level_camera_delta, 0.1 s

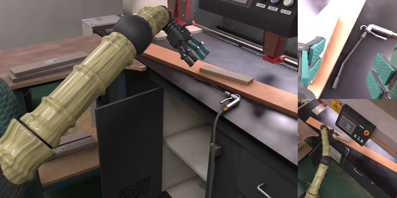R 195 497 1289, 64 58 -50, -63 2 -78, 76. Camera 1005, 0 47 88, 100 0 0

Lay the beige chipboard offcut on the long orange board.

R481494490500501501500
